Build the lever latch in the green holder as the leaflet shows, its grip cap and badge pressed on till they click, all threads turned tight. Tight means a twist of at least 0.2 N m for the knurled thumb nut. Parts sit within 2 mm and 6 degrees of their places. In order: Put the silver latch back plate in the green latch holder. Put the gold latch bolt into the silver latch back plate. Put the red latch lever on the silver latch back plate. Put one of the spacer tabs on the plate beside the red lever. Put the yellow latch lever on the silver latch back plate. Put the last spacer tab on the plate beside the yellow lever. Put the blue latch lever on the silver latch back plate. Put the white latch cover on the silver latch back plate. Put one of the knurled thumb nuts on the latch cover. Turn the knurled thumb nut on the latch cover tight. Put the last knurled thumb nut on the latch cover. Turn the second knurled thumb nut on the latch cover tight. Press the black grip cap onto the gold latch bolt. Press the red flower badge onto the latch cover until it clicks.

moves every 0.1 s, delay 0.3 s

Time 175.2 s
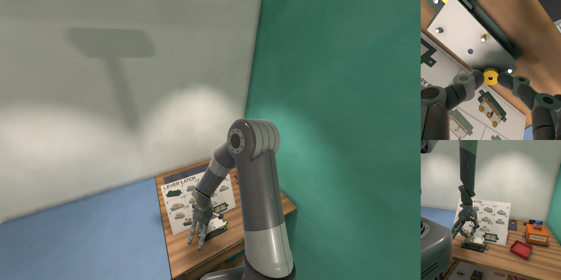C534 R492708347500600500450500413018t500478675i530610669m500520677r470607670e525549321

R500500500500511500500t500497500m500502500
R500500500500483500500m500502500
R500500500500461500500e508501503
R501500500500450500500t500499500i500503497r500504498
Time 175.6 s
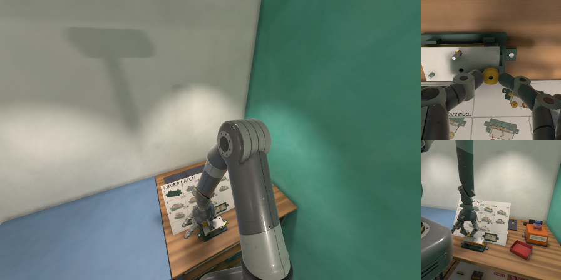C534 R492708347500600500405500469021t500477675i530610668m500521677r470609669e519548318

R500500499500447500500t500498500i500508494m500502500r500509494
R500500500500447500500i500510493r500510492
R500500500500447500500i500508494r500508494
R500500500500447500500i500505496
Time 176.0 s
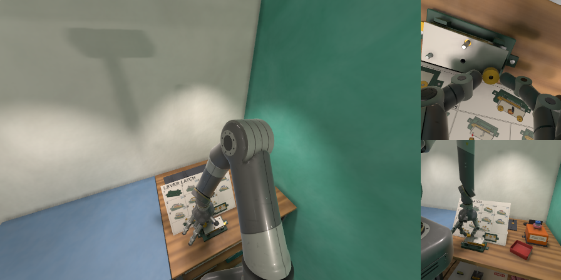C534 R492707347500600500431500428025t500475675i530612667m500523677r470611668e523548320

R500500500500447500500t500499501i500503497r500505496
R500500500500448500500t500504501i500503497m500496501r500505496
R500500500500448500500
R500500500500462500500
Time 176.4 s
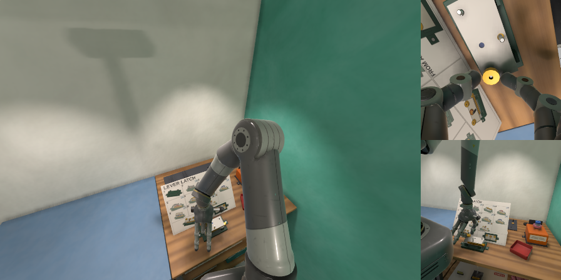C534 R492707347500600500507500400028t500473675i530621660m500525677r470620661e531550324

R500500500500489500500t500503499m500496499
R500500500500517500500t500505498i500500499m500491497r500498501
R500500500500539500500t500506498i500496504m500489496r500493505
R500500500500550500500i500493506m500491497r500491507
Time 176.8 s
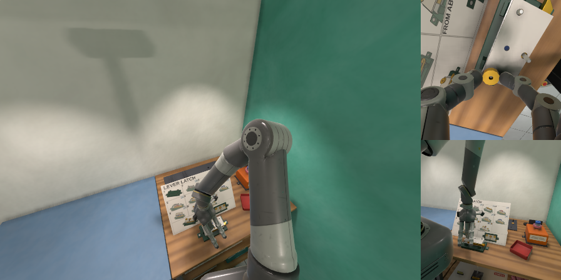C534 R492707347500600500572500431024t500476676i530621660m500523679r470623658e537553327

R500500500500553500500t500506498i500493505m500492497r500493505
R500500500500553500500t500505499i500494505r500497502
R500500500501553500500i500494504m500493498
R500500500500553500500t500504499
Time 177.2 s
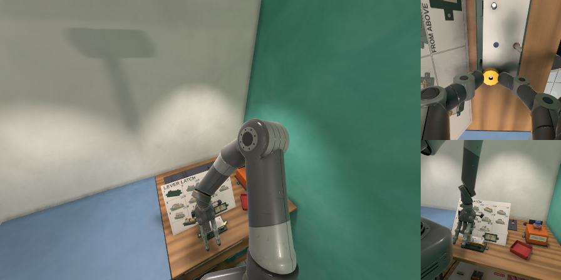C534 R492707347500600500531500405020t500478675i530616664m500520678r470613667e533551325

R500500500500553500500i500499500r500504497
R500500500500553500500t500502499i500504497m500497499r500502498
R500500500500553500500t500501500m500499500r500501500e481497491
R500500500500537500500t500499500m500502500
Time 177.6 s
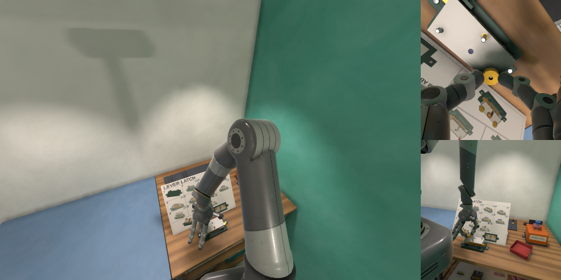C534 R492707347500600500450500413019t500478676i530606671m500520678r470606671e526549321

R500500500500511500500t500497500m500503500
R500500500500484500500t500496500m500504500
R500500500500461500500r500499501
R500500500500450500500i500508495r500502499
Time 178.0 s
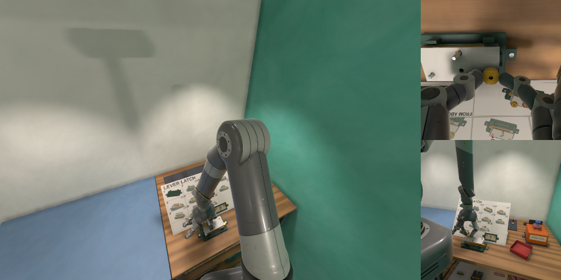C534 R492707347500600500405500469021t500477676i530605672m500521678r470605672e519547318

R500500500500447500500t500498500i500511493r500511493
R500500500500447500500i500516488r500509493
R500500500500447500500i500511491r500514489
R500500500500447500500i500509493
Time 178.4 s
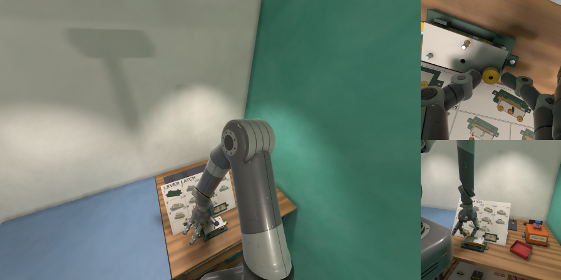C534 R492707347500600500431500428028t500474676i530606672m500525678r470607671e523548320

R500500500500447500500i500505495
R500500500500448500500t500501500i500504496m500498500r500506494
R500500500500447500500t500504499i500500499m500494498r500502498
R500500500500460500500t500504500i500502498m500496500r500502498
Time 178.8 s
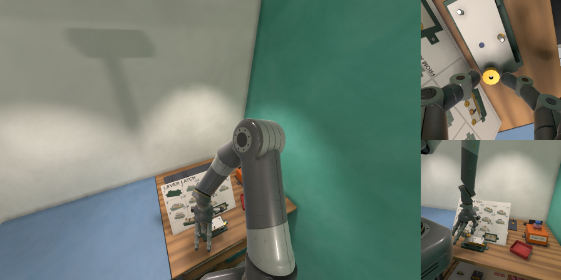C534 R492707347500600500507500400030t500472676i530620661m500525678r470618663e531550324

R500500500500482500500t500503499i500501500m500497499
R500500500t500505499i500499502m500492498r500501499
Rt500507497i500493506m500487495r500496503
Rt500506498m500489496r500493506
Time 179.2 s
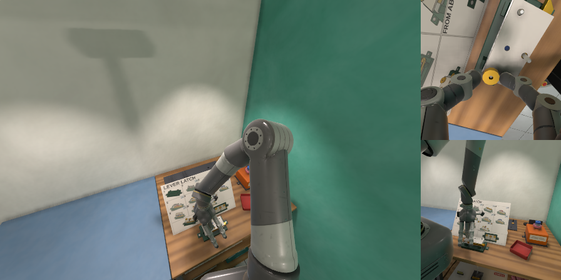C534 R492707347500600500573500432025t500475676i530623658m500522678r470621661e538553327

R500500500500503500500t500507498i500492506m500488496r500493506
R499500500500508500500i500492506r500495504
R500500500500521500500t500507498i500492506r500495503
R500500500500538500500t500507498i500492505m500487496
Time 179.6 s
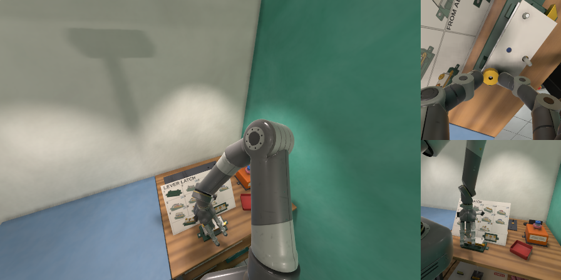C534 R492707347500600500576500435020t500477675i530619662m500520677r470615665e538553327

R500500500500549500500i500492505r500498501e481493492
R500500501500553500500t500508498i500492505r500495503
R500500500500553500500i500492505r500493504
R500500500500553500500
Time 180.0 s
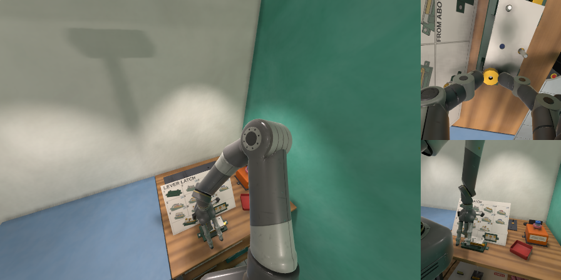C534 R492707347500600500549500413020t500477675i530610669m500520677r470608670e535552326

R500500500500553500500
R500500500500553500500t500507498i500498501r500496502
R500500500500552500500t500503499i500499500m500494498r500499501
R500500500500552500500t500500499i500501499m500500501r500501499
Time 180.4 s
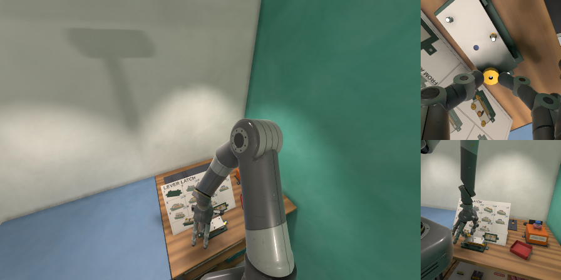C534 R492707347500600500469500405019t500478675i530601674m500520677r470603673e527549322

R500500500500538500500t500499500i500502499m500502500r500502499
R500500500500511500500t500497500m500503500
R500500500500484500500
R500500500500462499500
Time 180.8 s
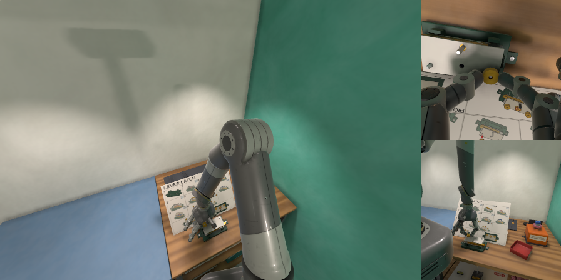C534 R492707347500600500409500458021t500477676i530599675m500521678r470601674e520548318

R500500500500450499500t500498500i500504498r500504498
R500501500500447500500i500513491m500501500r500513492
R501501500499446500500i500515490r500514491
R501500500499447500500t500499500i500514490m500501500r500510492
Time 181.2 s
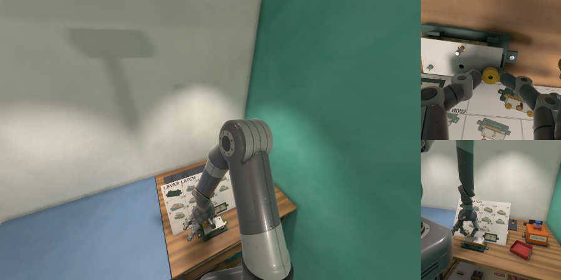C534 R492707347500600500417500444026t500474676i530601674m500524678r470602673e521548319

R500499501500448500500i500512491m500501500r500506495
R499500500500447500500i500509493r500505496
R500500500500447500500t500504500i500506495m500495500r500511491
R500500500500448501500m500495500
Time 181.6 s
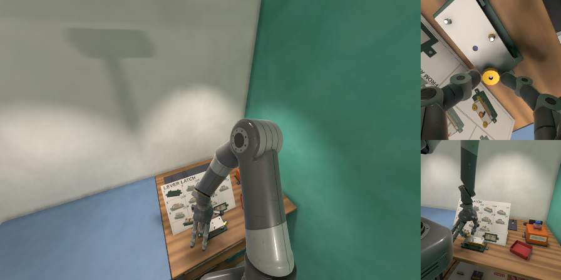C534 R492707347500600500486500401028t500473676i530615665m500524678r470615665e530550323

R500500500500463501500t500504500
R500500500500489500500t500501500m500497499r500502498
R500500500500516500500t500503499i500499500m500493498r500498501
R500500500500538500500t500506498i500495504m500488496r500494505
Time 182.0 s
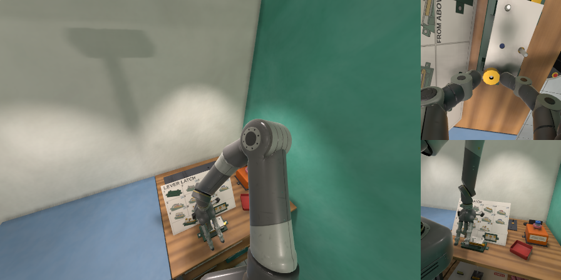C534 R492707347500600500564500423024t500475676i530623658m500522678r470622659e537553327

R500500500500550500500t500507497i500492506m500488495r500492507
R499500500500553500500t500508498i500493505m500487496r500493505e479493491
R499500500500554500500t500507498i500496503m500489496r500494504
R499500501500553500500i500499501r500495503
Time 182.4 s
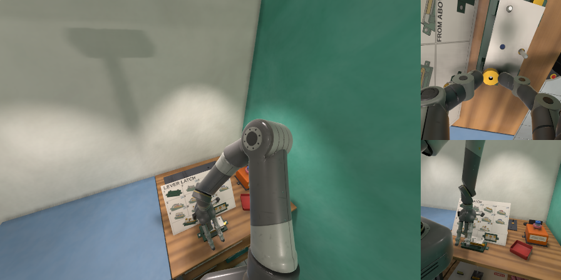C534 R492707347500600500550500413020t500477675i530618663m500520678r470618662e536552326

R500500501500553500500r500493505
R500500501500553500500t500505499i500501499m500490497r500492505
R499500501500553500500t500503499m500495498r500497502
R500500501500553500500t500499500i500499500m500499500r500504497
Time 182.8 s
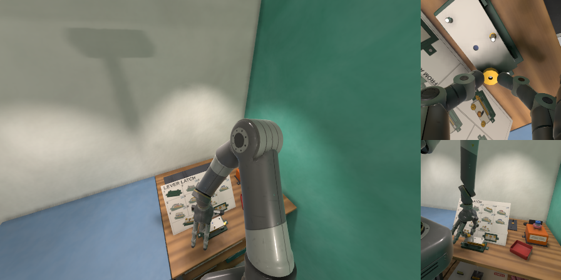C534 R492708347500600500470500405018t500478675i530608671m500519677r470610668e528549322

R500500501500538500500t500499500m500501500r500506496
R500500500500511500500t500497500i500498502m500502500
R500500500500484500500t500497500i500497502m500503500
R501500500500461499500
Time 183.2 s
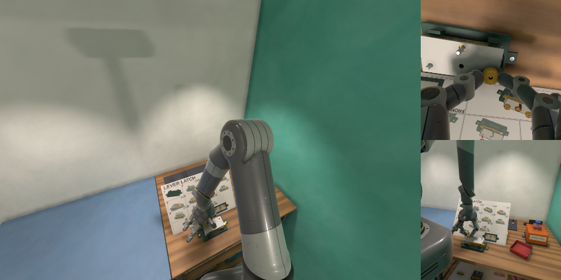C534 R492707347500600500409500458019t500478675i530608670m500520678r470606672e520548319

R501500500500449499500i500505497m500502500r500504497
R500500500500447500500t500498500i500513491m500502500r500509493
R500501499500447500500i500513491r500511491
R500501500500447500500i500511491r500510492
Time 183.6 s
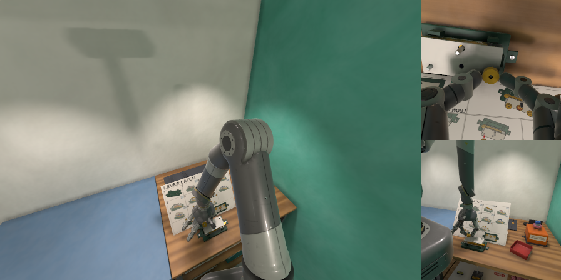C534 R492707347500600500418500443025t500475675i530605672m500523678r470610669e522548319

R500500500500447500500i500508493m500501500r500507494
R500500500500448500500i500506494
R500500500500448500500i500504496r500502498
R500500500500448500500
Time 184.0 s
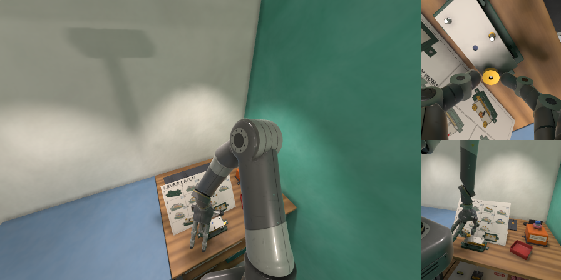C534 R492708347500600500487500401029t500473676i530618663m500525678r470620661e529550323

R500500500500460500500r500501499
R500500500500481500500
hold
hold
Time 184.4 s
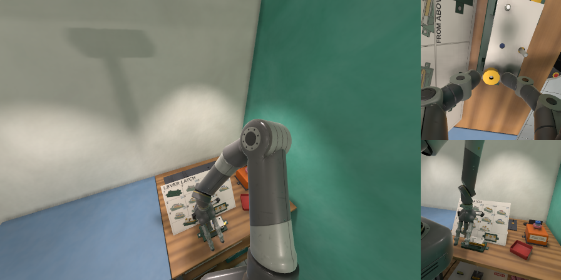C534 R492708347500600500563500423029t500473676i530624657m500525678r470624657e537553326

hold
hold
R500501499t500503500m500496500
Rt500504500
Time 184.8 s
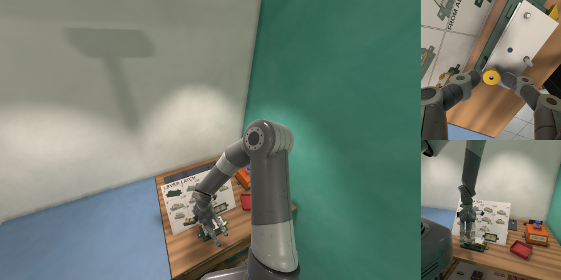C534 R492708347500600500576500435029t500473676i530624657m500525678r470624657e538553327

Rm500495500
Rt500504500m500495500
Rt500500501m500499500
Rt500508497i500497503m500486495r500497503
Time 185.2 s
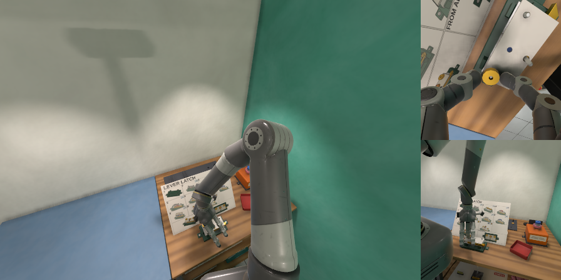C534 R492708347500600500575500434024t500475675i530624657m500523678r470624657e538553327

Rt500517493i500495505m500474488r500495505
Rt500523490i500492506m500465483r500493506
R500500501500503500500i500492506m500467483r500492506
R500500501500518500500t500522491i500492506m500466484r500492506
R500500501500534500500i500492505r500492506
R500500500500541500500i500492505r500492505
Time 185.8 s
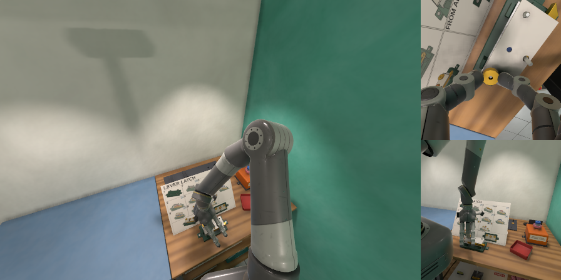C534 R492708347500600500575500434019t500478675i530620661m500520677r470620661e538553327

R500502500500543500500t500517493i500492505m500470486r500492505
R499505502500543500500t500510496i500492505m500478489r500492505
R500505502499542500500i500492505m500477488r500492505
R500504502500542500500t500511495i500492504m500476488r500492504
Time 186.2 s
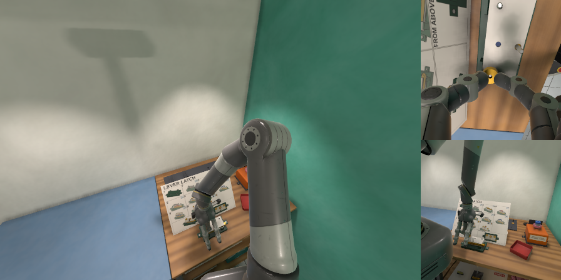C534 R492707347500600500541500409003t500487672i530609668m500513675r470611668e535551325

R500505502500540500500t500512495i500494503m500475487
R501504502500525500500
Ri500497502m500474487r500496502
hold
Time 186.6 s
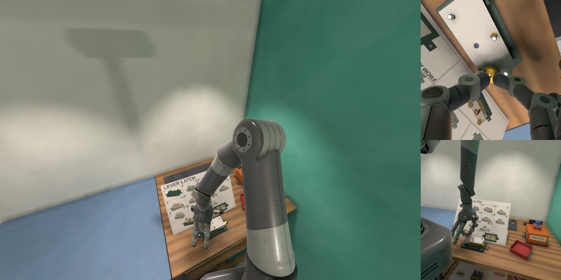C534 R492707347500600500477500403003t500487672i530600674m500513675r470601674e529549323

hold
R501505502500517500500e491501500
R501505502500533500500e486500498
R501505502500537500500e486500498
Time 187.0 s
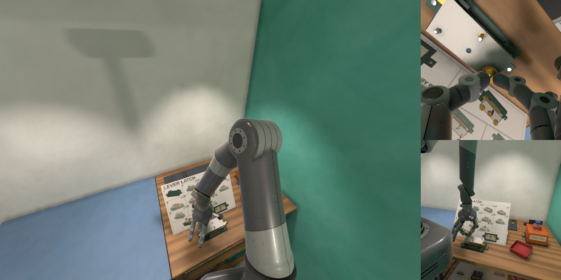C534 R492707347500600501457500410003t500487672i530596676m500513675r470596676e527549322

R501505501499537500500e486500498
R502505501499538500500
R502505501500536500500
R502505500500523500500
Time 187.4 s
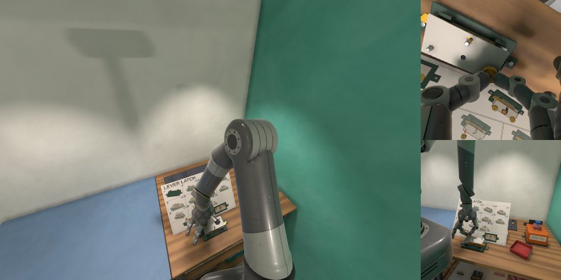C534 R492707347500600501427500432003t500487672i530595676m500513675r470595676e523548320

R503506499500509500500
R503506499
hold
Ri500500499m500474487
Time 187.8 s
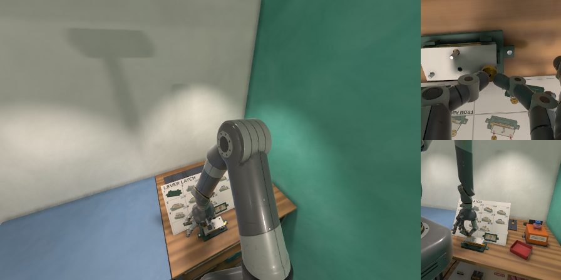C534 R491706348500600501404500471004t500485673i530595676m500513675r470595676e519547318

Rt500507497i500508496m500483492r500508496
Rt500495501i500520488m500500499r500517491
Rt500487503i500522486m500512503r500521487
Rt500485503i500520486m500514503r500519488
Rt500482504i500513490m500516504r500515489
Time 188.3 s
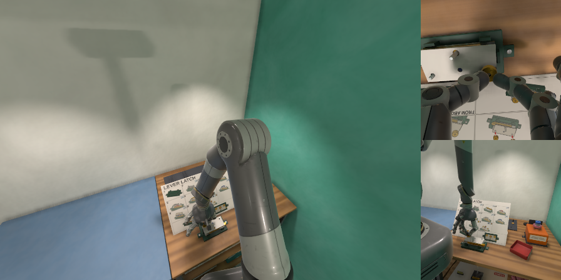C534 R491706347500600501404500472005t500485673i530596676m500513675r470596676e519547317

Rt500480505i500508494m500508502r500510492
R502504499499501500500t500482505m500502501
R500499500t500495502m500499500
R500489500t500503500
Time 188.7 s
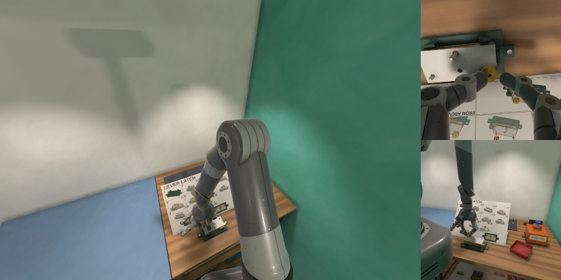C534 R492707347500600501404500474022t500480673i530621660m500525678r470619662e519547318

R500478500t500506499
R502465502500503500500
R504454506500507500500t500506499m500495500
R508448515499516500500t500506500m500494500
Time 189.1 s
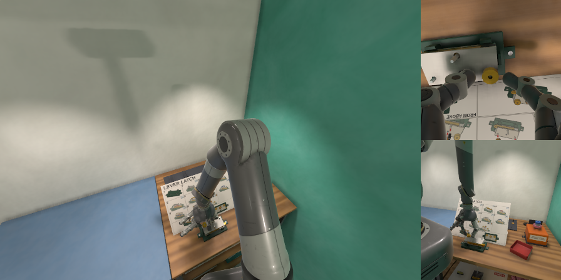C534 R492706347500600500403500474038t500466677i530625657m500527678r470624657e520547317

R511444523499525500500t500506500
R513443527499529500500t500505500m500494500
R513443528499531500500t500503500m500499500
R509445532499532500500t500505498i500499501m500492497r500498501
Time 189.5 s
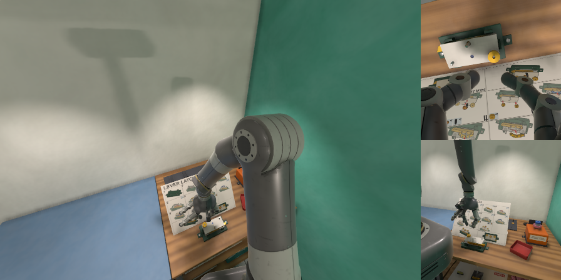C534 R494687350500600501401500487028t500473676i530625657m500524678r470624657e527538303

R503449537499533499500t500503500i500500499m500498500r500500499
R495457543499535499500t500504499i500499501m500493498r500499501
R487466548500535500500t500507498i500496503m500490497r500496504
R479477553500534500500t500500501i500504497m500502501r500501500
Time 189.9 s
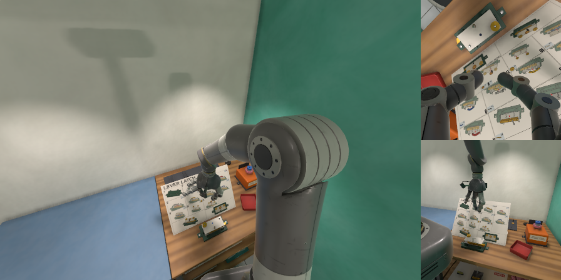C534 R499661363499600501406499533019t500477676i530625657m500519678r470624658e530533290

R473487556500534499500t500499501i500503497m500505502
R467497556500533499500
R465504554500532500500r500501499
R468515549501532500500
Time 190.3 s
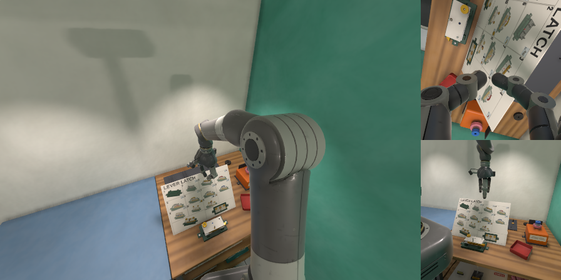C534 R494646383500600500435500576005t500483675i530621660m500511676r470622659e528536300

R472526544502534500500
R477539534502535500500
R483549525501534500500r500502498
R490558515502533501500
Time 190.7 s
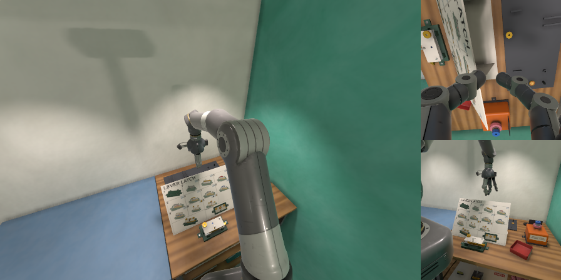C534 R478649409501600499487502599014t500480676i530625657m500518678r470623658e514554325

R496564507502532501500
R500565502502530500500
R500565500501528500500
R500560500501523500500
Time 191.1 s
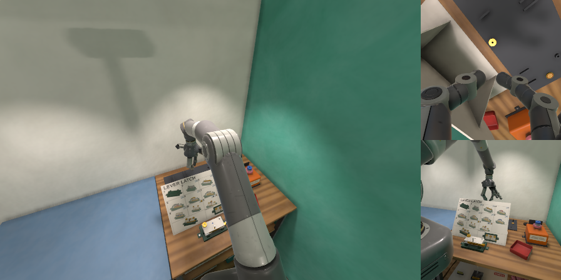C534 R472668418501600498533501595014t500480676i530625657m500518678r470623659e508565333

R500553500501516500500
R500543500502509500500
R500532500
R501518499501501501500
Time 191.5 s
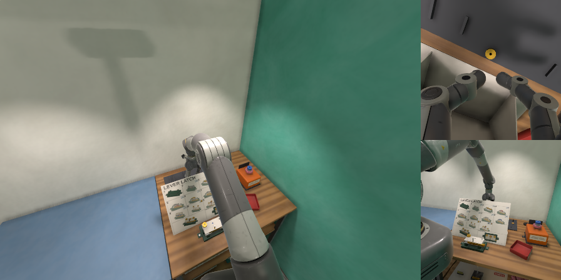C534 R472695418501600498568501573014t500480676i530625657m500518678r470623659e502577339

hold
hold
R500500500
R500502500
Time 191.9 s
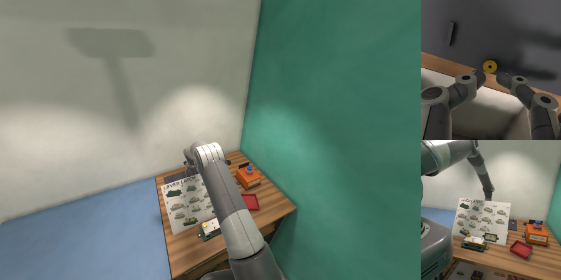C534 R472709418500600499574500567014t500480676i530625657m500518678r470623659e500584343

R500509500
R500515501
R499517501
R500513500
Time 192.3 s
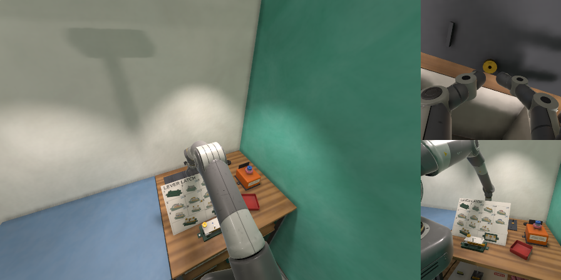C534 R472710418500600500574500567014t500480676i530625657m500518678r470623659e500584343

R500507499
hold
hold
Rt500504500m500496500r500502498
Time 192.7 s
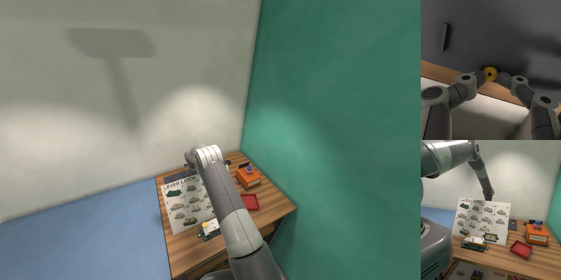C534 R471716418500600499574500567014t500480676i530625657m500518678r470623659e499588345

Rt500505500m500495500
Rt500505500m500495500
Rt500505500m500500499
Rt500506500
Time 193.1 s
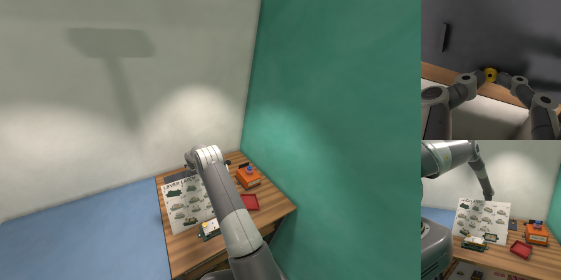C534 R471717418500600500574500567014t500481676i530625657m500517678r470623659e499588345

Rm500501500
R501501501t500506499
Rt500505497i500498502m500492497r500502498
R501502501500500499500t500510495i500493506m500483493r500498502
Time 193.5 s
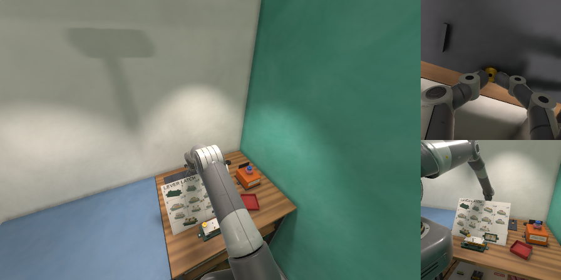C534 R471716418500600500574500567007t500485676i530625657m500515678r470622660e499588345

Rt500513494m500477490r500494505
R501500500t500514494i500492506r500492507
R501496500i500492506r500492506
R501490500i500492506r500493505
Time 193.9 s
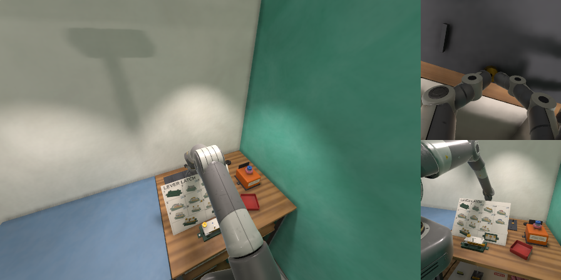C534 R471716419500600500574500567003t500488675i530623659m500515678r470621660e499588345

R500481500i500492505r500494504
R500475500i500492505r500494504
R500474500i500492505
R500477500i500492505r500496502
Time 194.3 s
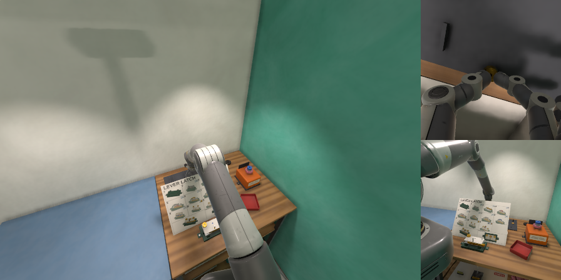C534 R471714418501600500574500567003t500488676i530613666m500514678r470612668e499587344

R500486500i500492505
R500495500
Rr500496502
hold
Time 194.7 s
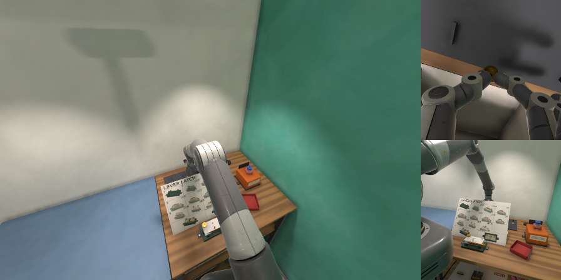C534 R471703419501600500574500567003t500488676i530602673m500514678r470605672e500580341

R500498500500499500500r500495502
R503488502500491500500
R506475504500481500500i500501499r500496502
R509463505500473500500r500496502
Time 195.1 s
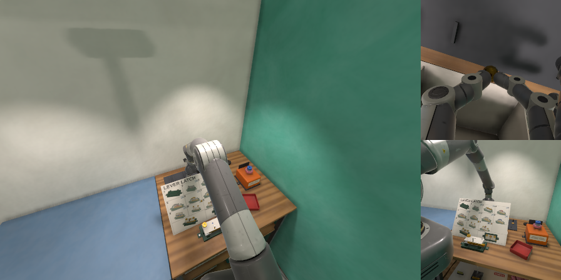C534 R471702419501600500574500567003t500488676i530598676m500514678r470602673e500580341

R511457506499468500500
R511454507499467500500i500498501
R511454508499466500500
R511454508499466500500
